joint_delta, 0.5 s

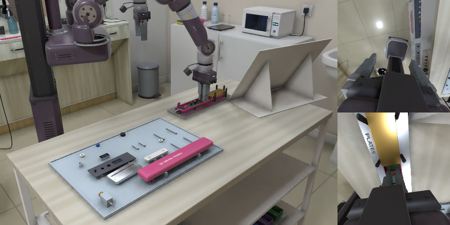R joints 11 46 46 56 -1 32 -32, 499 -274 35, 0 -1 -100, 38 -92 1, 13. L joints -16 14 10 130 0 26 16, 333 108 236, 0 0 -100, 0 -100 0, 94. Torso joints 818. Base. Camera -70 -1414 572, 30 85 -43, 94 -34 0

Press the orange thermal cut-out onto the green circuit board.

R500495500503500502500515 B500500500
